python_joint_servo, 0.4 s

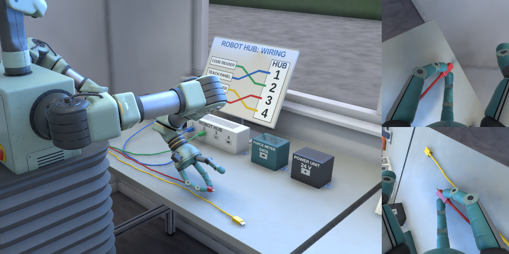R joints 95 16 -127 103 -144 127 129, 456 -249 29, 3 -74 -67, -4 67 -74, 67, tips 0 -99 135, 12 -5 143, -11 -5 144. L joints 101 52 -134 103 -159 115 110, 454 519 42, 0 74 -67, 0 67 74, 67, tips 0 101 134, 11 3 144, -12 3 144. Torso joints 369. Base. Camera -387 -1049 692, 65 67 -37, 72 -70 0
right.servo_j([1.652, 0.287, -2.218, 1.794, -2.518, 2.224, 2.254])
right.gripper.move(0.067)
right.move_thumb(0.000, -0.099, 0.135)
right.move_index(0.012, -0.005, 0.143)
right.move_middle(-0.011, -0.005, 0.144)
left.servo_j([1.755, 0.916, -2.330, 1.805, -2.775, 2.006, 1.914])
left.gripper.move(0.067)
left.move_thumb(0.000, 0.101, 0.134)
left.move_index(0.011, 0.003, 0.144)
left.move_middle(-0.012, 0.003, 0.144)
torso.move(0.369)
base.move(0.000, 0.000, 0.000)

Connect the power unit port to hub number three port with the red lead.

right.servo_j([1.798, 0.307, -2.237, 1.851, -2.534, 2.147, 2.086])
right.gripper.move(0.073)
right.move_thumb(0.000, -0.100, 0.135)
right.move_index(-0.016, -0.008, 0.127)
right.move_middle(0.017, -0.008, 0.126)
left.servo_j([2.065, 0.855, -2.366, 1.935, -2.699, 2.125, 1.711])
left.gripper.move(0.074)
left.move_index(-0.016, 0.005, 0.127)
left.move_middle(0.016, 0.006, 0.127)
